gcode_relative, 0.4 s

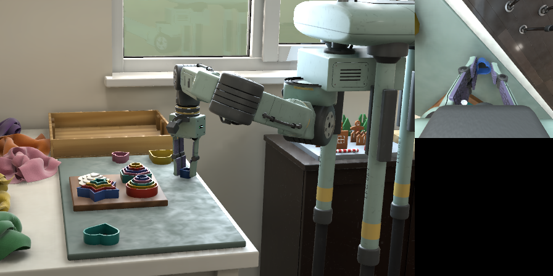R 510 -133 39, 0 0 -100, -72 69 0, 28. Base. Camera 872 1527 547, -24 -94 -24, -97 24 2

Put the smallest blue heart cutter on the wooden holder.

G91 G1 X1.4 Y0.3 Z36.5 A0.0 B0.0 C1.5 S22.1
